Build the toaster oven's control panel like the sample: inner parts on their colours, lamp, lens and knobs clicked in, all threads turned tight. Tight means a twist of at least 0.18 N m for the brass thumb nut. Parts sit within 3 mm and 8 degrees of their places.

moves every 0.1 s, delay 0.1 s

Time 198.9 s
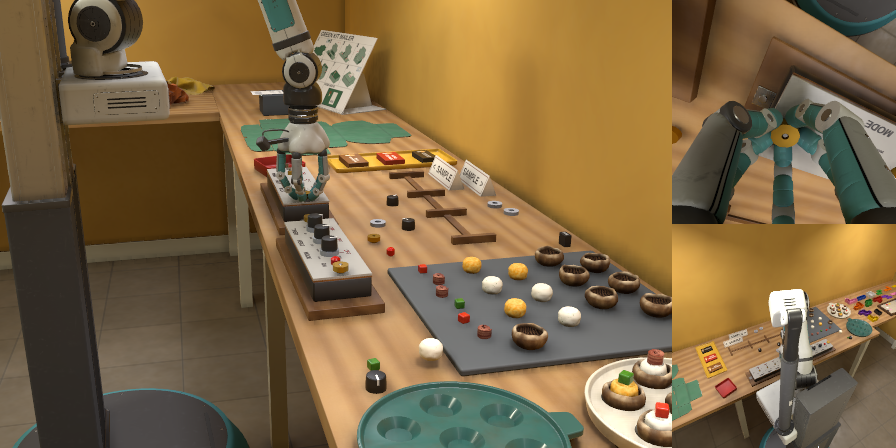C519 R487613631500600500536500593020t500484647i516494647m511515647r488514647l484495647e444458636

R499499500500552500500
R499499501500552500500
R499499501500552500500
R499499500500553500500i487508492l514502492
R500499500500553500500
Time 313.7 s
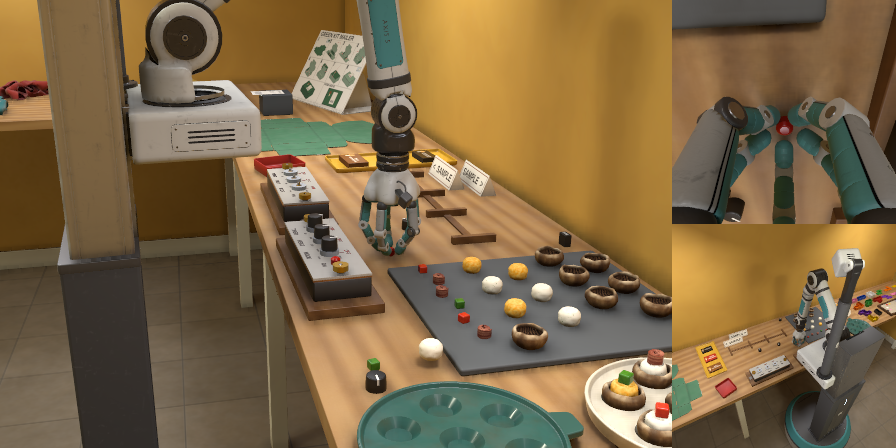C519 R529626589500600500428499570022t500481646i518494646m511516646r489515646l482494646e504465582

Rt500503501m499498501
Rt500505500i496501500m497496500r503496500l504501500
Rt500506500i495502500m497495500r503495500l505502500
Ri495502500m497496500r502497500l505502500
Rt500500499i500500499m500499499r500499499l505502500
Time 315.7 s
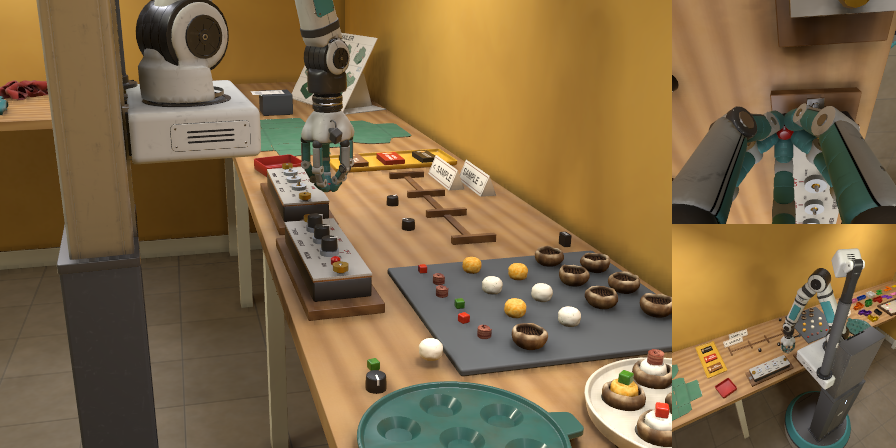C519 R497606626501600500428501570011t500487647i513496647m508512647r492511647l488496646e471449597

R473503530
R482507520
R492510510
R497510503
R500506500
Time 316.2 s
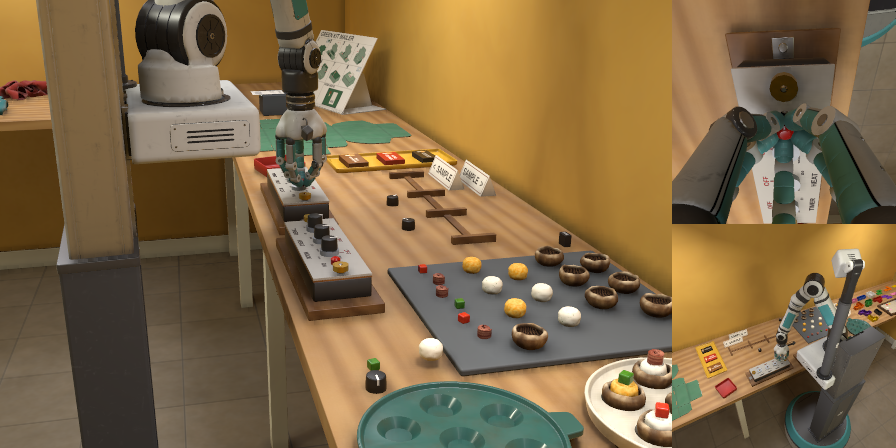C519 R485608640500600500428500570011t500487647i513496647m508512647r492511647l488496646e466451607

hold
hold
hold
R499500498
R500501498
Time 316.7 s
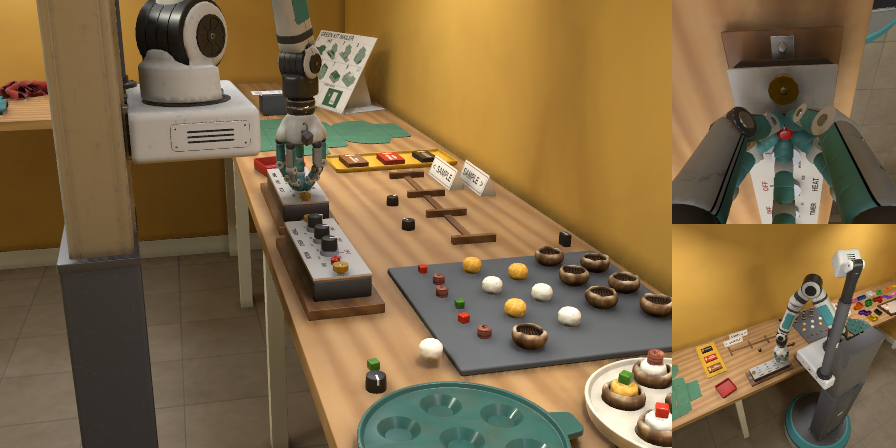C519 R485610640500600500428500570011t500487647i513496647m508512647r492511647l488496646e467452608

R500502498
R500503498
R500503498m493488492
R500503499
R500504499
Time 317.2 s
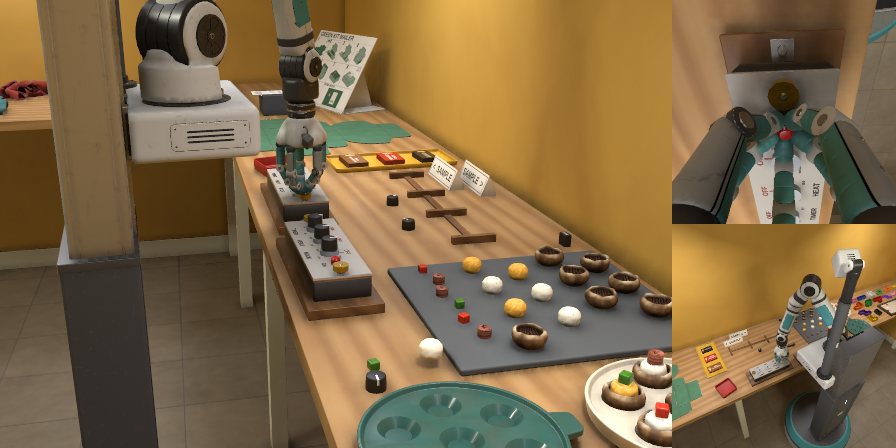C519 R485612640500600500428500570011t500487647i513496647m508512647r492511647l488496646e467453609

R499504499
R499503499
hold
R500499499
hold
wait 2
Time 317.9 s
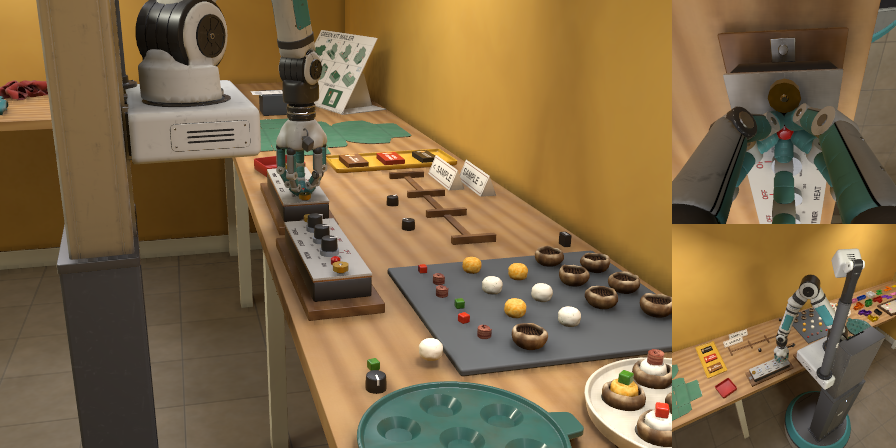C519 R486613640500600500428500570011t500487647i513496647m508512647r492511647l488496646e468454610

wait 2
R499499498t500505497i493502496m496494496r505494496l506502497
R499498498t500499500i499500500m500499500r500499500l501500500
Ri501500500m501500500r500501500l499500500
Rm501500500r500501500
Rt500500499i501500499m500501499r500501499l499500499
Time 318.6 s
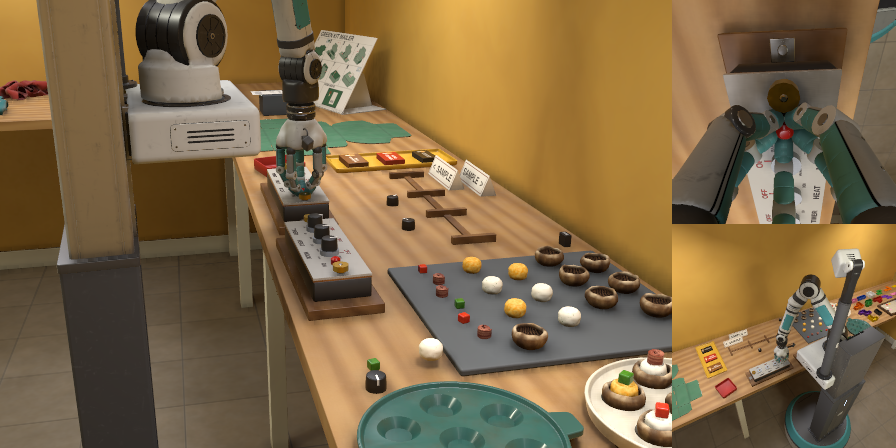C519 R485613640500600501428500570014t500486648i515495648m509513648r491512648l486496647e468454610

Rt500499499m501501499
R499496499t500494499i504498499m503504499r497504499l495498499
R499492499t500495500r497504499l495498500
R499490498i503499500m502502500
R499491498t500502500i499501500m499499500r502498500l501500501
